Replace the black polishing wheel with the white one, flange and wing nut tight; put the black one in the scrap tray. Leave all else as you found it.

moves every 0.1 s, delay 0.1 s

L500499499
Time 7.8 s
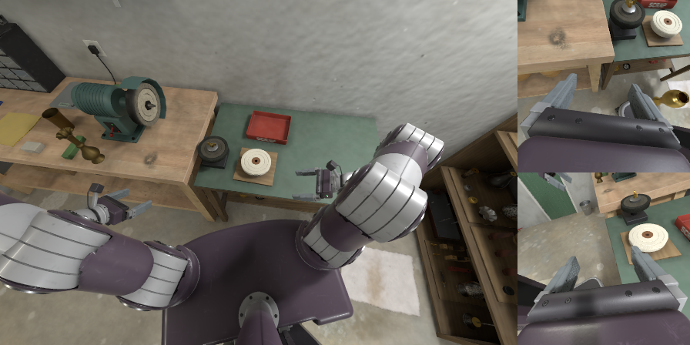C561 R535668329411542517520504598094e573579303 L390670316528569567590505458094e392564271

L504499496
R501499499 L510499491
L515499486
L518499482
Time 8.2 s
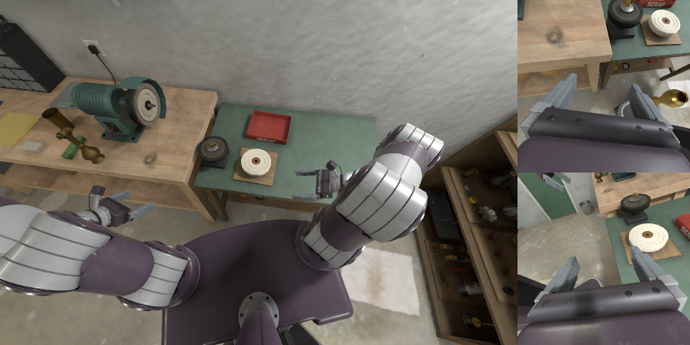C561 R535668329411542517520504598094e573579303 L393670314528569567590505457094e393564270

L516499484
L513500488
L508500493
hold
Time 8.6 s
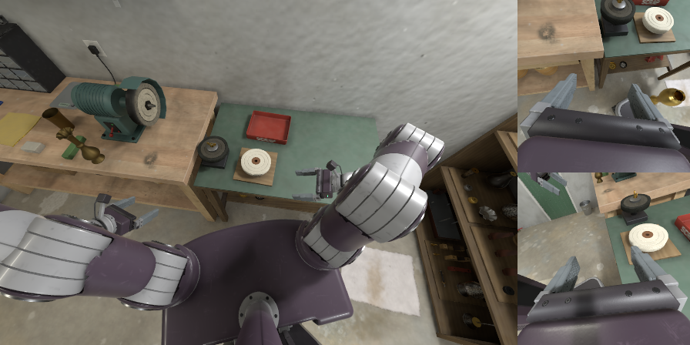C561 R535668329411542517520504598094e572579303 L399670308527569567591505458094e394562266

L501499499
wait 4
L500499499
hold
hold
hold
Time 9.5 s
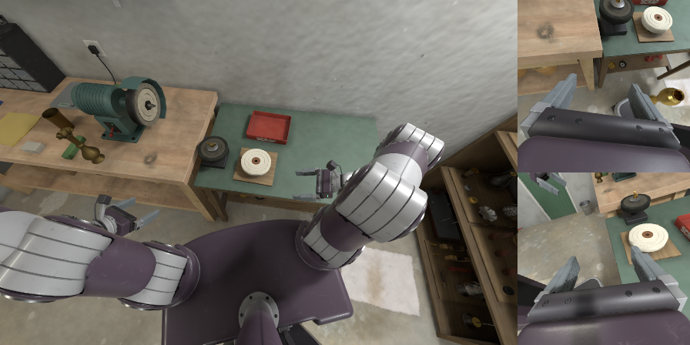C561 R535668329411542517520504598094e573579303 L399670308528569566590505458094e394562266

B505501494
B518502480
B533503463
B543504453
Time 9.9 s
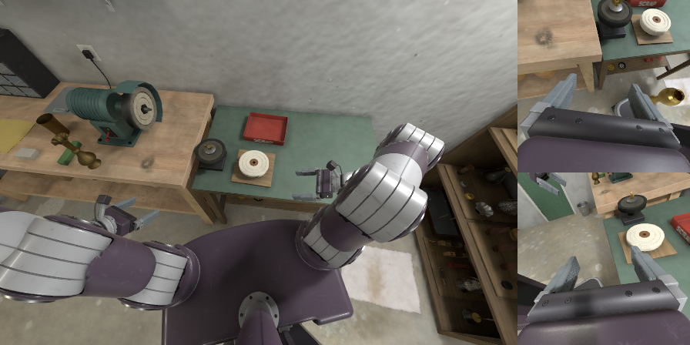C561 R535667330411541517520503598094e572579305 L399669309528569567590505458094e394562266

B544504452
B536503460
L502498496 B519502478
hold
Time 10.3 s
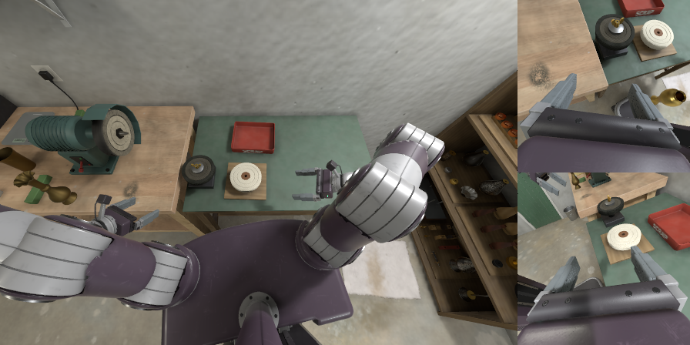C562 R536668327411542517520504598094e574579299 L400670306528570566590504457094e396562260

hold
hold
hold
hold
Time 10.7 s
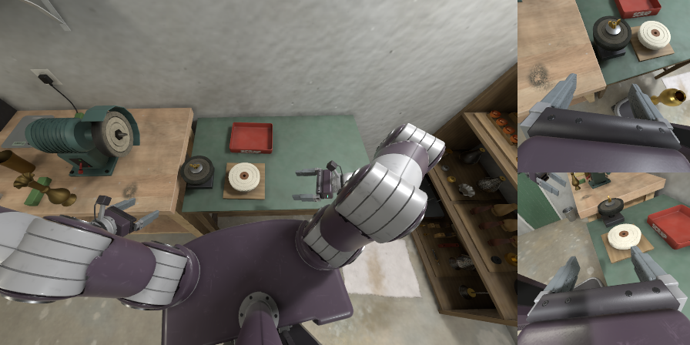C561 R535667329411541517520503598094e572579304 L399669308528569567590505458094e394562267

hold
hold
hold
hold
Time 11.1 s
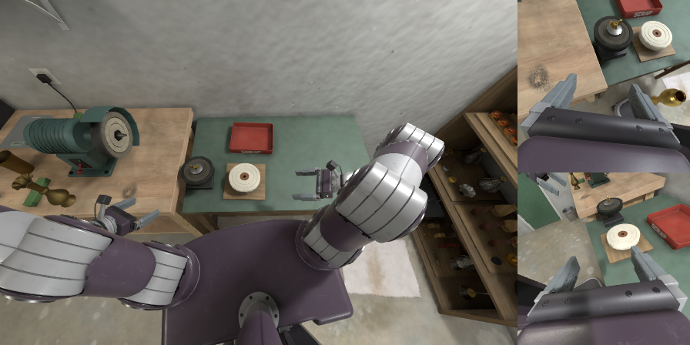C561 R535668329411542517520504598094e573579302 L399670307528569566590504457094e394562265

hold
R500500500479510504481 L504501507498503502466
R500500500459520508500 L509502513497507505500
R501500500450524509500 L514502520495511508500
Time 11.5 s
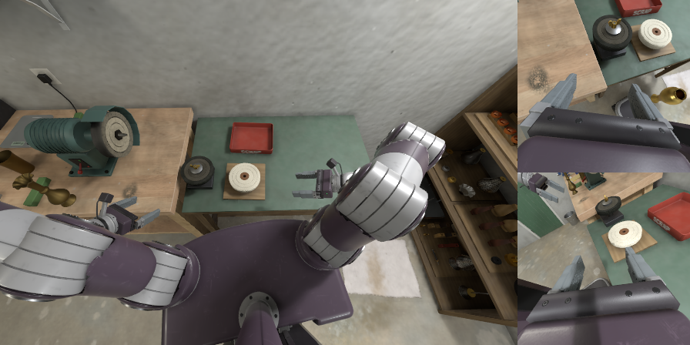C561 R535668329411542517529524593075e573579303 L400670309528571564589505455094e395562267

R501500500449524509500 L516502523494514509500
R501499500449524510500 L517503525494515509500
R500499500450524510500 L516503525494514509500
R500499499450524509500 L516503525494514510500
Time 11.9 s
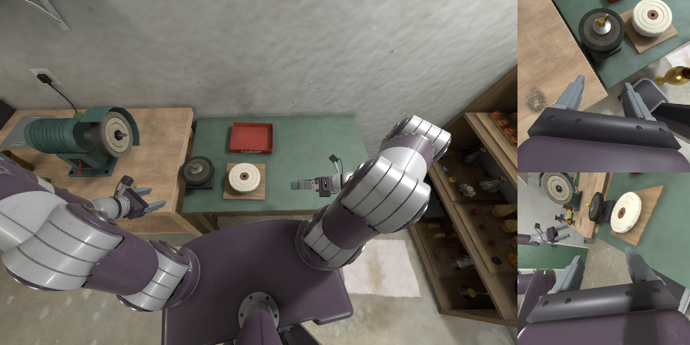C561 R535668329411541517545582536075e576577306 L407672319531580552577511437060e402559278

R500499499451523509500 L516503524494514510500
R500499499450524509500 L516502525494515510500
R500500499450524509500 L516502524493515509500
R500500499449524509500 L515502525494515509500
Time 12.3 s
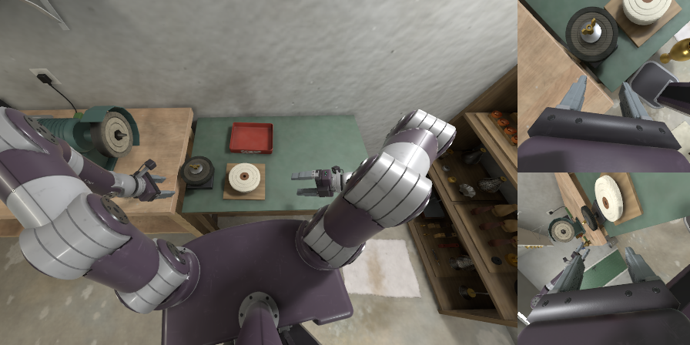C561 R535668329411542517531585457075e578576309 L414673330528589537559514421060e411557290

R500499499450524510500 L515503526494514509500
R500499499451524509500 L515503525494514510500
R500499499450524509500 L515502525494515510500
R500499499450523509500 L514502525494515509500
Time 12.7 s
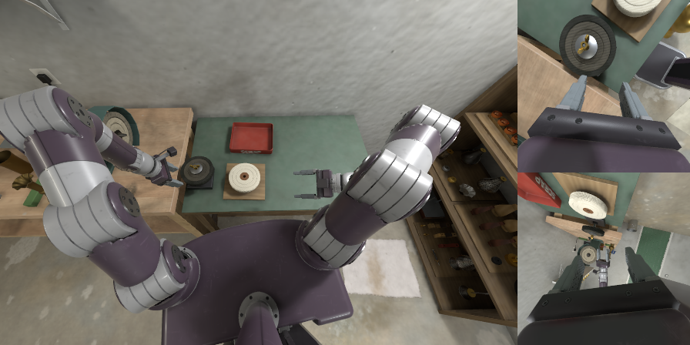C561 R535668329411542518497532405075e581576311 L420675341521595522539512409060e420557302

R500499498449524510500 L514502525494514509500
R500499499450524510500 L514502525494514510500
R500499499450524509500 L514502525494514510500
R499499499450524509500e501500502 L514501523494514509500
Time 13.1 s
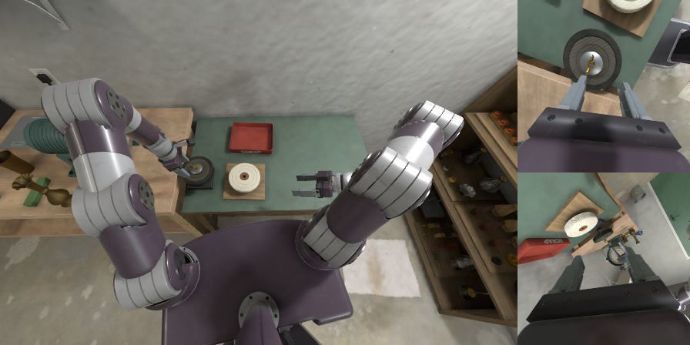C561 R535668329411542517464458417075e583575313 L427676352511599509516507402060e429560311

R499500499451523509500 L512501520495512508500
R499499498450524510500 L508501516497509506500
R500499498450524510500 L504500510498506504500
R499499498449524510500 L502499505
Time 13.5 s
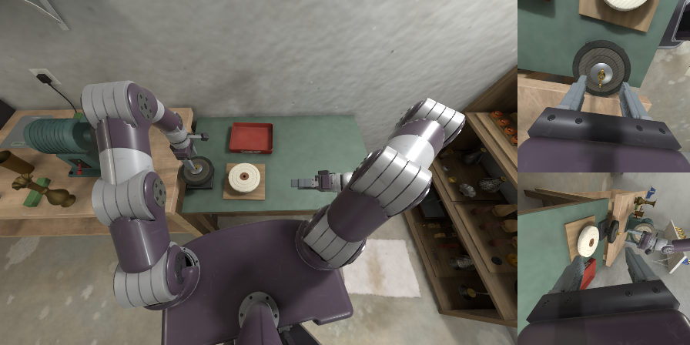C561 R535668328411542517456412483075e584575315 L431677360501600500500500400060e437565317

R499499501454522509500 L501500501500501501500
R498499511472517505500 L500500499500501500500
R496499523491513501500
R494498538500513499500
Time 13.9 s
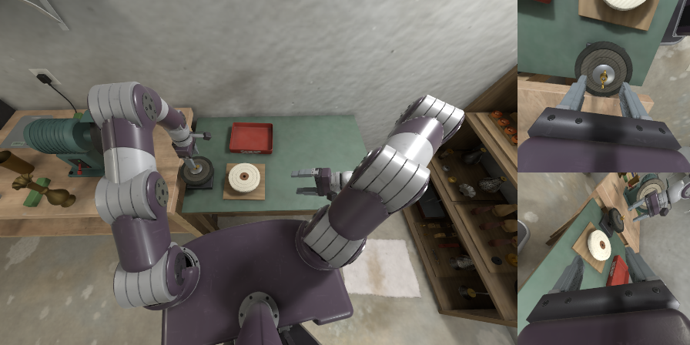C561 R535668332412542520469415542075e585575317 L432677361500600500498500400060e438566318

R494497549503516498500
R494495554503519498500
R495494553503520499500
R495492551503520500500
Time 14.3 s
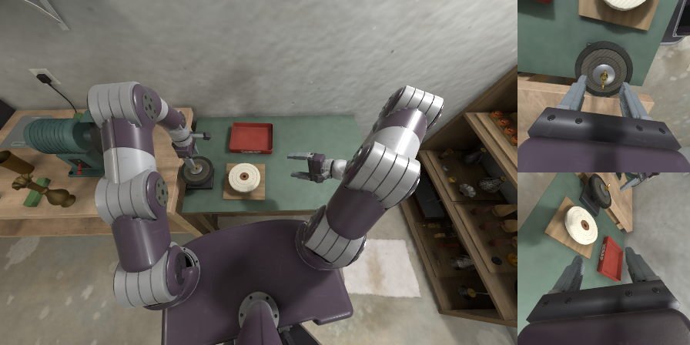C561 R532667353420543541478415547075e577574322 L432677361500600500498500400060e438566318

R495490550503520501500
R495489547502520502500
R495489543501520502500
R495489539501520503500
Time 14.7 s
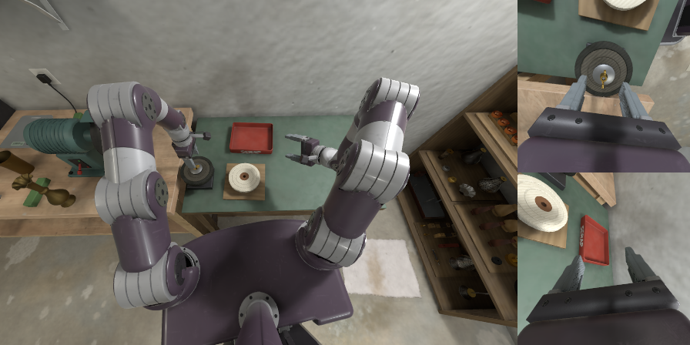C561 R530663374433540562494413550075e567572327 L432677361500600500498500400060e438566318

R495489536501520504500
R494489533500520505500
R494489529499519506500
R494489525499518506500
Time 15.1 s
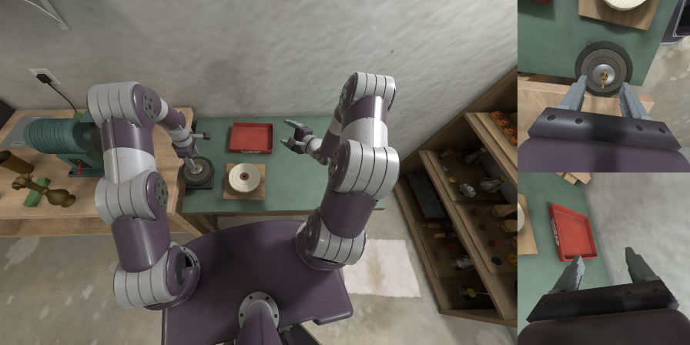C561 R528659389450537578515414550075e556570330 L432677361500600500498500400060e439566318

R493490522499518507500
R492492518498517508500
R491492515497517508500
R490493511497517509500
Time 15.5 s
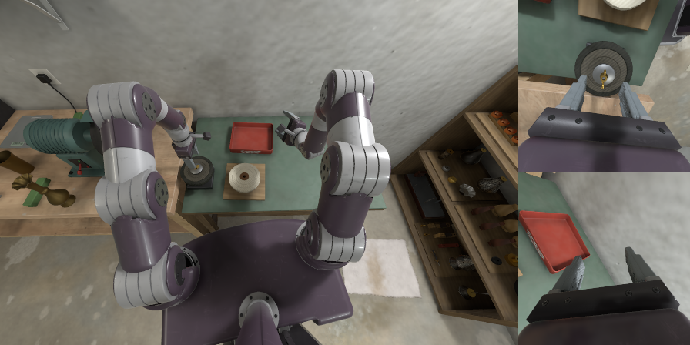C561 R525655399467535588537419546075e545569331 L432677361500600500498500400060e439566318

R489495508497516510500
R488497505496516510500
R487498502495515511500
R486499499495515511500
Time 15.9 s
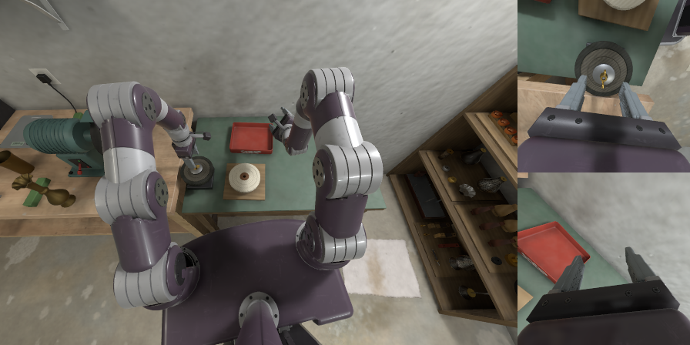C561 R520654402482536591559429539075e535567330 L432677361500600500498500400060e439566318

R485501496495514511500
R484502493494513512500
R482503491494513513500
R481505489493513512500
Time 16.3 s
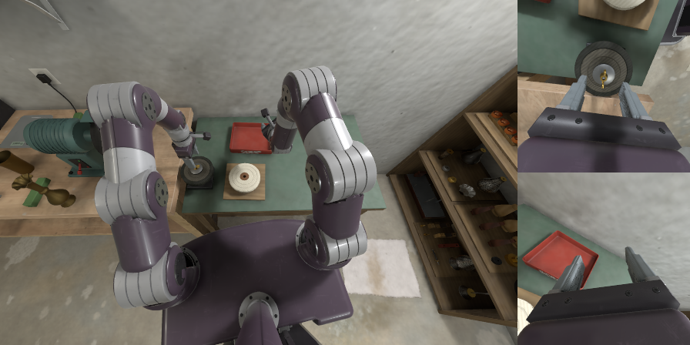C561 R514655401493542591578445531075e525566327 L432677361500600500498500400060e439566318

R480506487493512512500
R479506485493511513500
R478507483492511513500
R477507481492511513500
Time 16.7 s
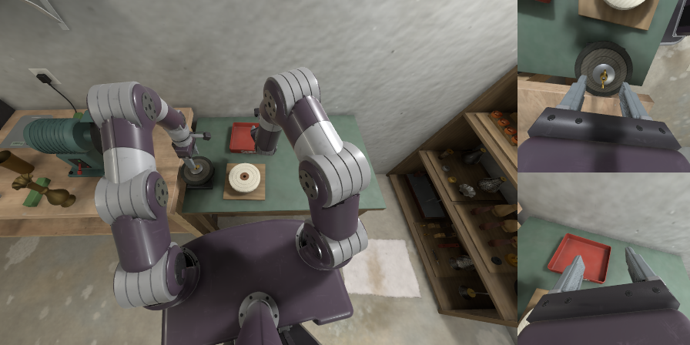C561 R505658395500550586591465521075e516564324 L432677361500600500498500400060e439566318

R476508479492511513500
R475508477491510514500
R474508476491509513500
R477507478492508511500
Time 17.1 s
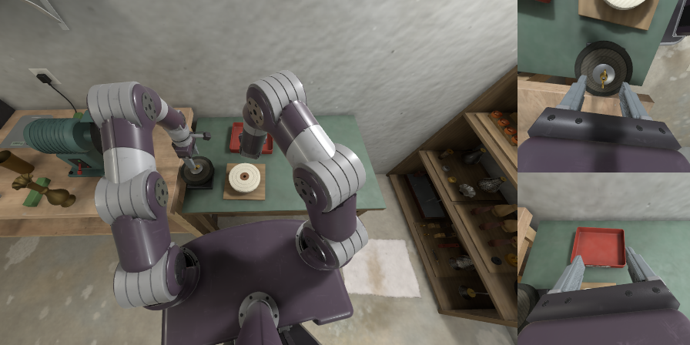C561 R494662387501561579599486509075e509563319 L432677361500600500498500400060e439566318

R481506481494507509500
R486504485495505507500
R491502490497503505500
R497500495
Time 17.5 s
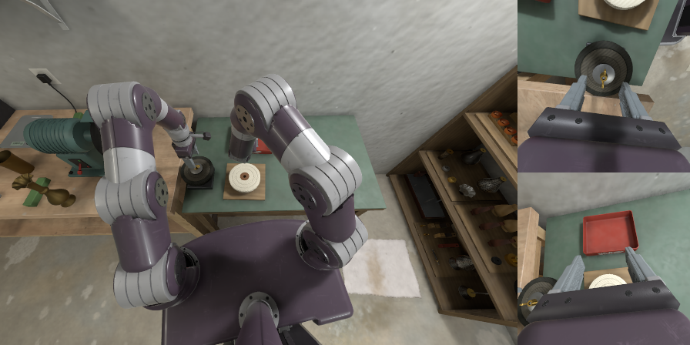C561 R487664380501567574600499500075e504562315 L432677361500600500498500400060e439566318

hold
R501499499
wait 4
R502498499
hold
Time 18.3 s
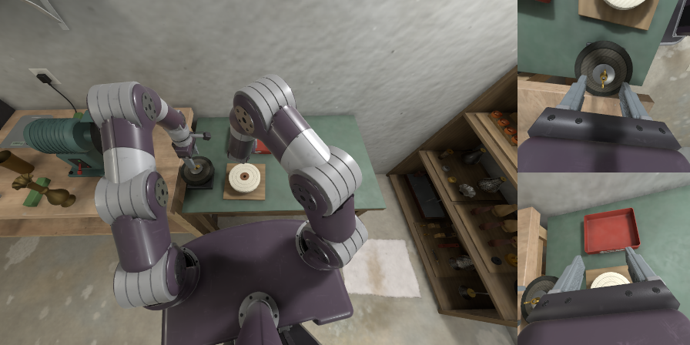C561 R486664379500568573600500500075e504562314 L432677361500600500498500400060e439566318

R501499499
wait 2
L499509499500498500500
L497519498500497500500
L495526498500497500500
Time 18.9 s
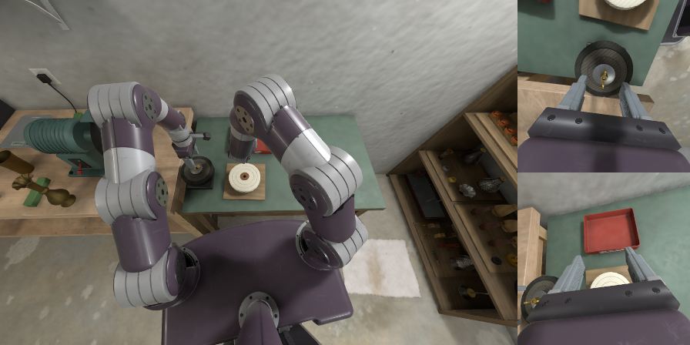C561 R486664379500568573600500500075e504562314 L432679361500600500499500400060e439567319

L495528498500497500500
L498524498
L500517499
L501508499
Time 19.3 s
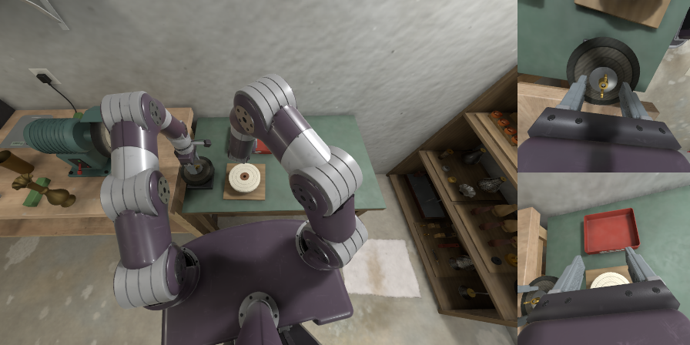C561 R486664379500568573600500500075e504562314 L430690361500600499503499400060e437575322

hold
L501499499
L500499499501500500460
L500499499501500500460
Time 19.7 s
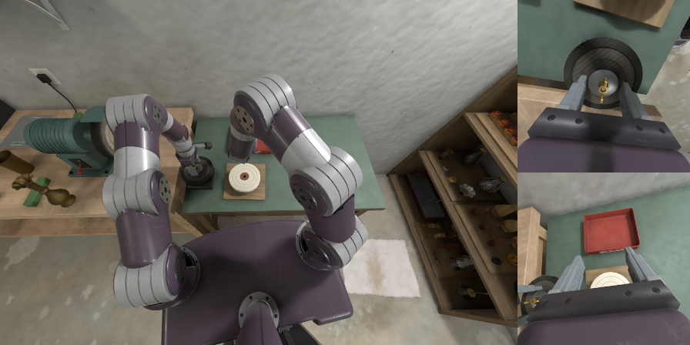C561 R486664379500568573600500500075e504562314 L430692361500600499503499400060e437577323

L501499499500500500460
L501499499500500500480
hold
hold
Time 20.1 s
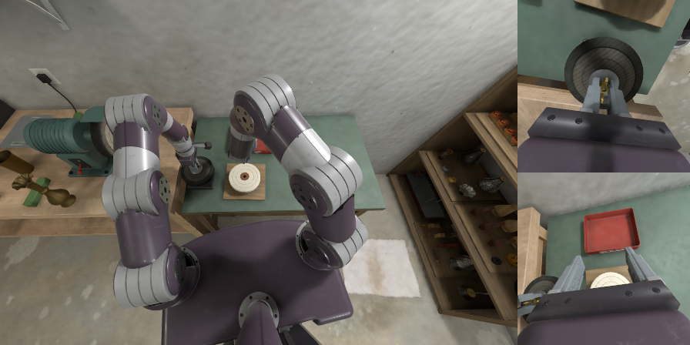C561 R486664379500568573600500500075e504562314 L430692361500600500503500400018e437577323

L501499499500477500500
L501499499500453500500
L501499499500444500500
L501499499500444500500
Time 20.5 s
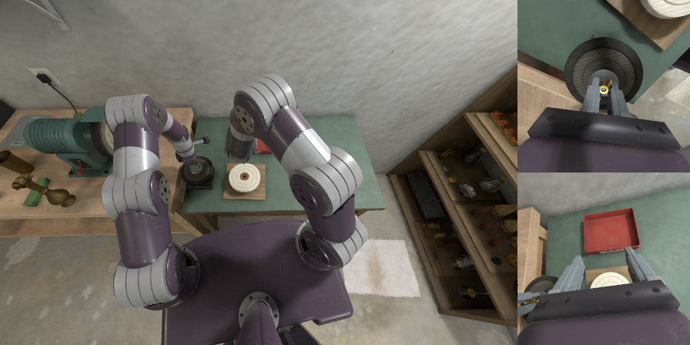C561 R486664379500568573600500500075e504562314 L430692361500600500544500410018e437577323

L501499498500443500500
L501499498500446500540
L501499498500466500540
L501499499500487500537
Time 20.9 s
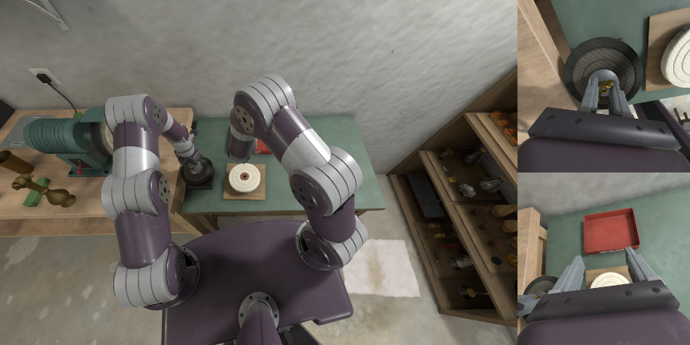C561 R486664379500568573600500500075e504562314 L430692360500600500594500467038e437577323

hold
L499498500
L494493501
L489487505500501500500
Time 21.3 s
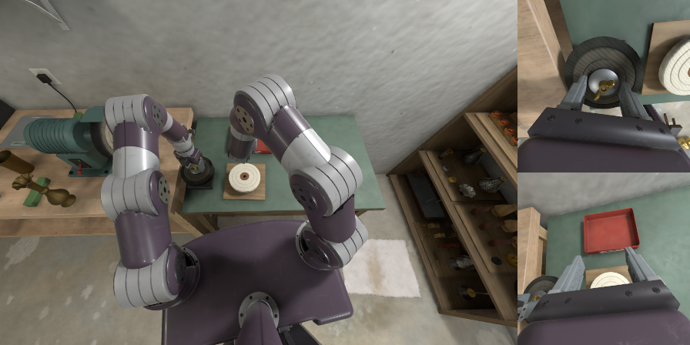C561 R486664379500568573600500500075e504562314 L429692361500600500596500472059e436577323

L491489516500505501500
L495495525500509501500
L493499522500511500500
L486499514500512500500
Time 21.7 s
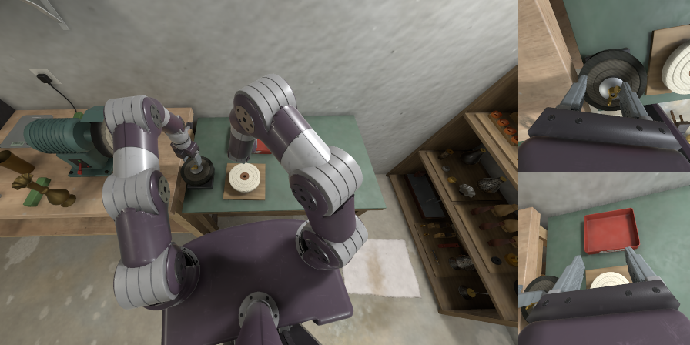C561 R486664379500568574600500500075e504562315 L426689369500600500593500463060e435578324

L480499501501512500500
L479499489501511500500
L485499479500511500500
L493499474500512501500
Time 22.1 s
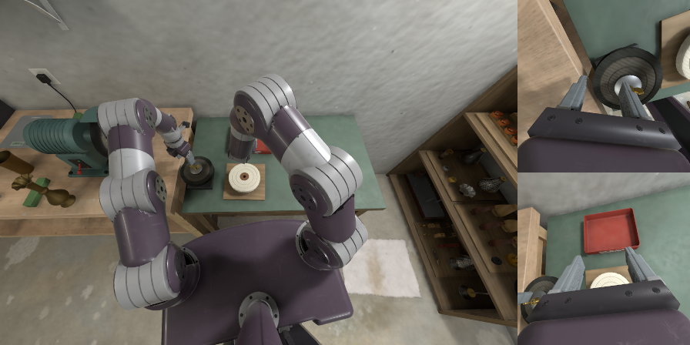C561 R486664379500568573600500500075e504562314 L418689368501600500586500448059e431580323

L505499478500512501500
L517498486500512500500
L525499497499512500500
L529499508499512500500
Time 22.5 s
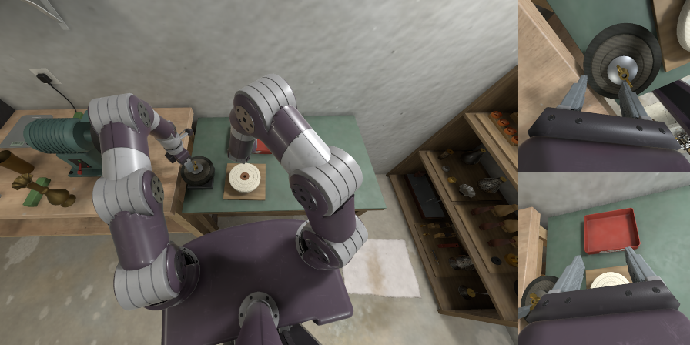C561 R486664379500568573600500500075e504562314 L422689361500600501575500434059e431575321

L526499519499511500500
L520499526500511500500
L508499526501511499500
L495499521501511499500
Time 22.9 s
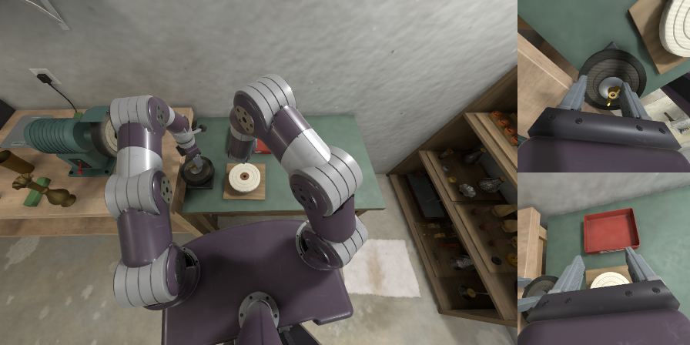C561 R486664379500568573600500500075e504562314 L430689369500600499562500422060e437579324

L483498511501511500500
L476498501501511500500
L477499489500512500500
L482499481500512500500
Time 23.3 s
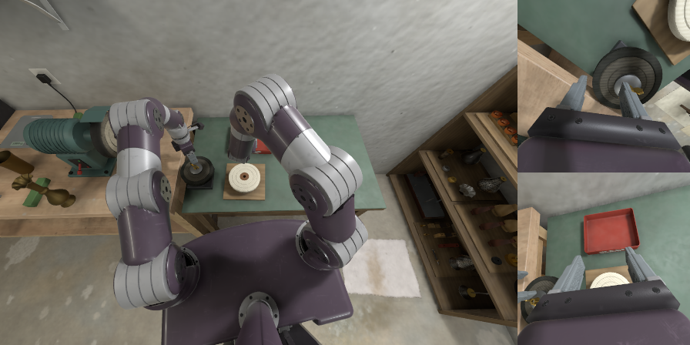C561 R486664379500568573600500500075e504562314 L423688373500600500549500413059e434582325

L494499478500511500500
L507498480500511500500
L521498486500512501500
L531498494499512500500
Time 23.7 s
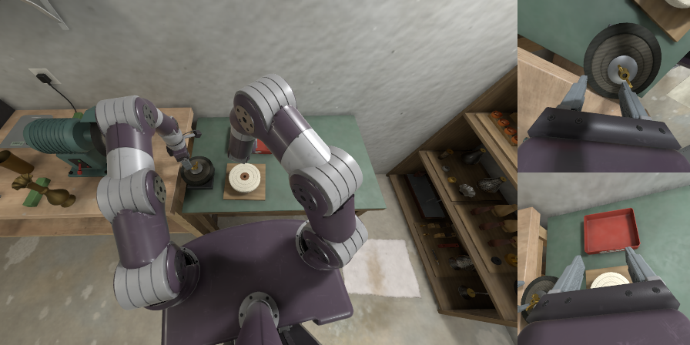C561 R486664379500568573600500500075e504562314 L423688365500600500533500406059e432578322

L533498504499512500500
L529499513500511500500
L519499519500511500500
L506499520500511500500
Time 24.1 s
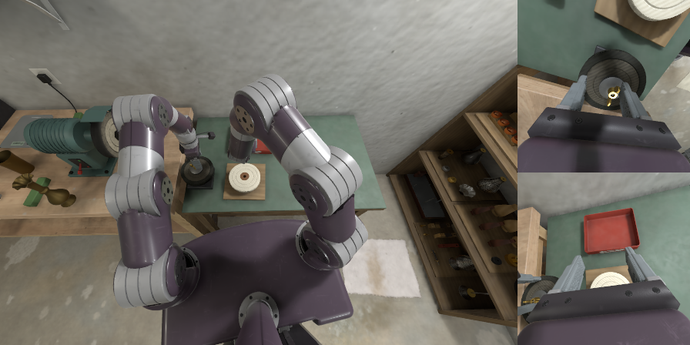C561 R486664379500568574600500500075e504562314 L434688368500600500516500401060e440577324

L491499517501511499500
L480499512501511499500
L475499503500512500500
L475498494500512500500
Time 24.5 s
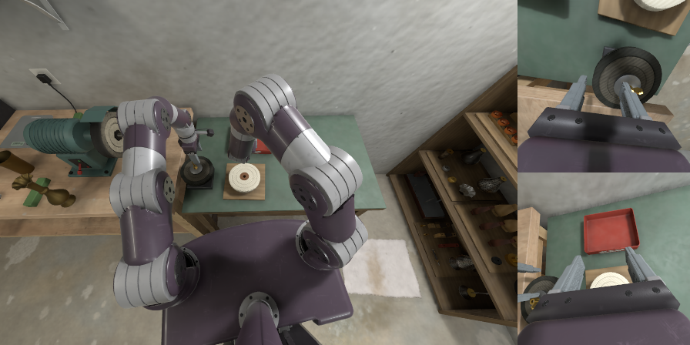C561 R486664379500568573600500500075e504562314 L430688374500600500499500400059e438582326

R500499498 L485499483500511500500
L497499478501511500500
L512498478500512501500
L524498480499512501500
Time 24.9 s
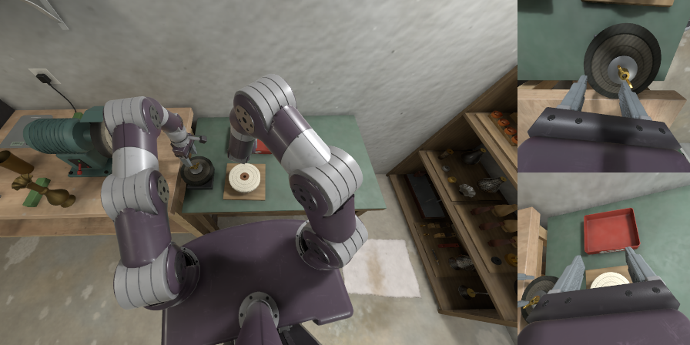C561 R486664379500568573600500500075e504562314 L425688368500600501482501402059e434579323

L531498487499512500500
L533499496499511500500
L526499507500511500500
L516499516500511500500
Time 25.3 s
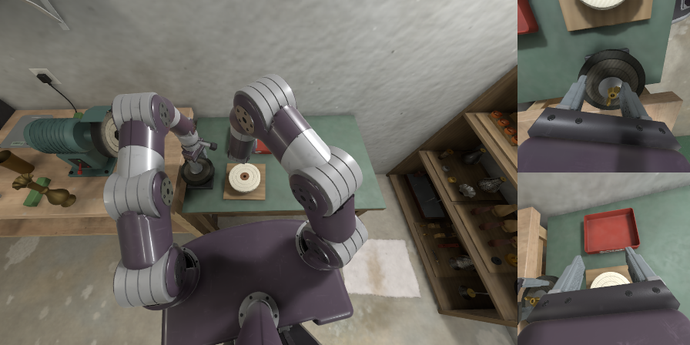C561 R486664379500568574600500500075e504562314 L437688365499600500465499406060e441575323

L501499520500511499500
L489499520500512499500
L480499514501512500500
L476498507501512500500
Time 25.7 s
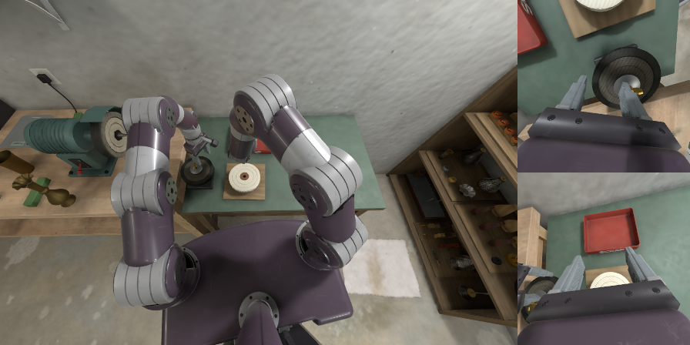C561 R486664379500568573600500500075e503562314 L437688372500600499450499414059e442580325

L480498494501511500500
L487499483500511500500
L500499475500512500500
L510499471500511500500
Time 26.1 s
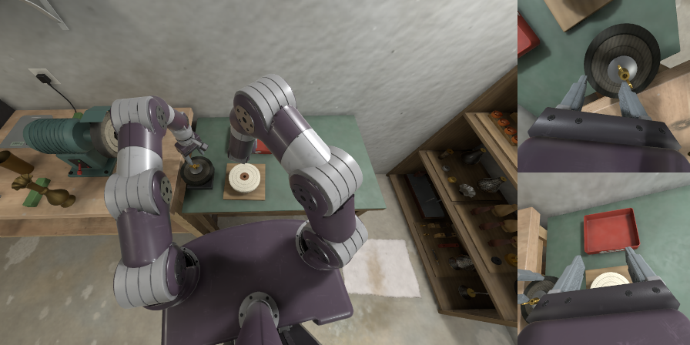C561 R486664379500568573600500500075e504562314 L430688369500600500436500423059e437579324

L515499476499507500500
L514500484499502500500
L499505492
L485510496
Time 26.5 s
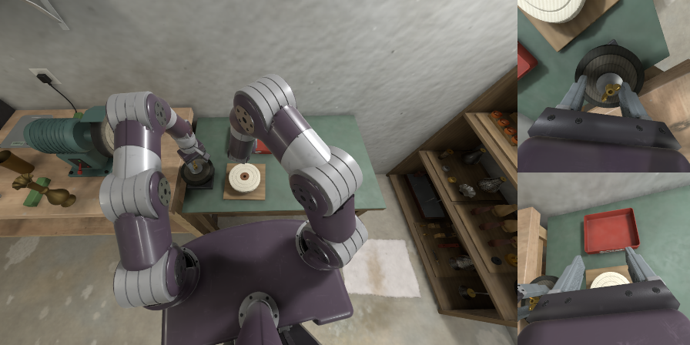C561 R486664379500568574600500500075e503562315 L433689361500600500430500429059e439575322

L486509498
hold
L500499499
L502498499500500501460
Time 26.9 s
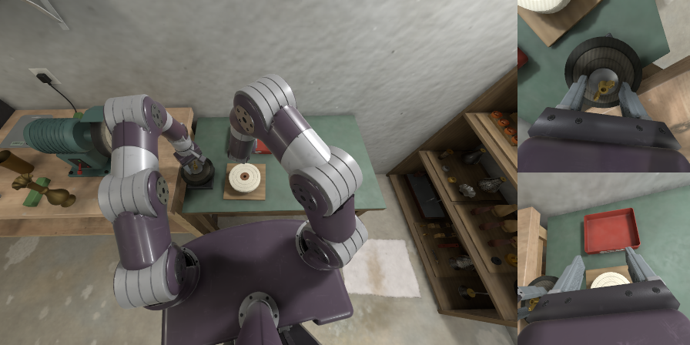C561 R486664379500568573600500500075e504562314 L430691361501600500430500429059e437577322

L501499499500500501460
L501499499500500500460
L500499499500500500476
hold
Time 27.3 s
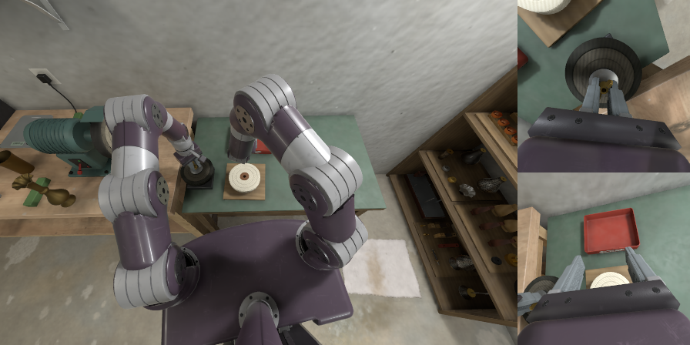C561 R486664379500568573600500500075e504562314 L430691361500600500430500429018e437577322

hold
L500499499500496500500
L500498500500477500500
L500498500501456500500
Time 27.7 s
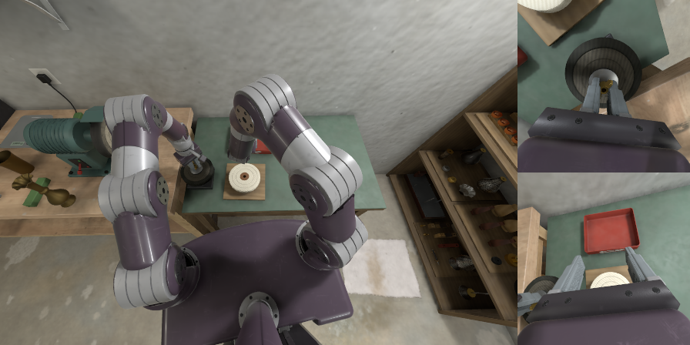C561 R486664379500568573600500500075e504562314 L430691361500600499434500425017e437577322

L500498499501446501500
L500497499500444501500
L500497499500443500500
L500497499501444500500
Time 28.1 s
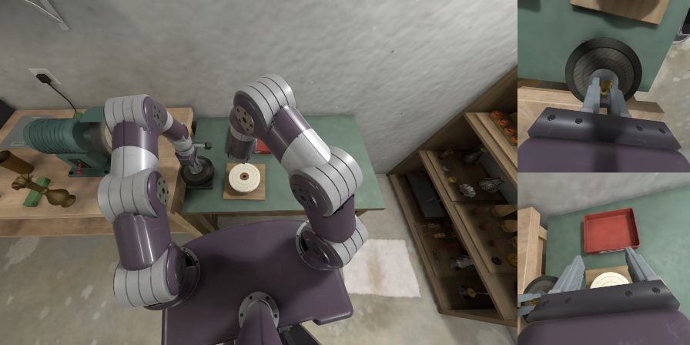C561 R486664379500568573600500500075e504562314 L430691361500600500508500400017e437577322

L500496499500444500500
L500496499500448501500
L500498499500467501500
L501499499500488500500
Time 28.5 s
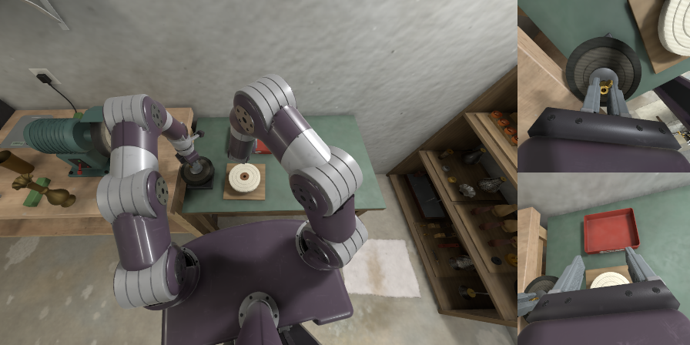C561 R486664379500568574600500500075e504562314 L430690361500600500575500434017e437576322

hold
hold
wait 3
L501498499
hold
